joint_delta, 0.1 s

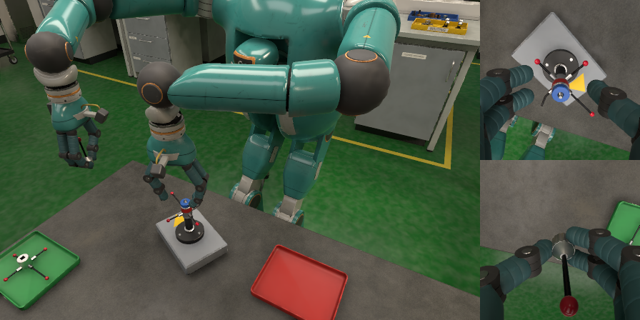R joints 102 49 -81 76 -85 82 -158, 582 -158 206, 0 0 -100, 90 43 0, 10, tips 0 -14 145, 12 13 146, -12 13 146. L joints 95 41 -71 85 -96 88 1, 529 75 184, 1 1 -100, 46 -89 -1, 47, tips 0 33 146, 12 -31 147, -12 -31 147. Torso joints 443. Base. Camera 826 458 613, -64 -49 -59, -61 80 -1

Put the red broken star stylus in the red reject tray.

R500499500500500500500490t500510496i500493497m500493497 L501490500495497496513501t500500500i500499500m500499500 B500500500
